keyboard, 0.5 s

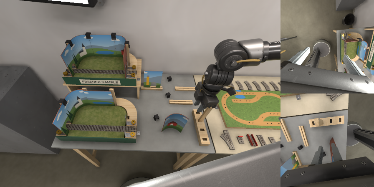R 277 547 347, -1 100 0, 9 0 -100, 28. L -456 271 100, 1 100 0, 36 0 93, 110. Base. Head -14 52. Camera 769, 0 79 62, 100 0 0

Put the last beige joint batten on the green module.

R> d68 w17 e6
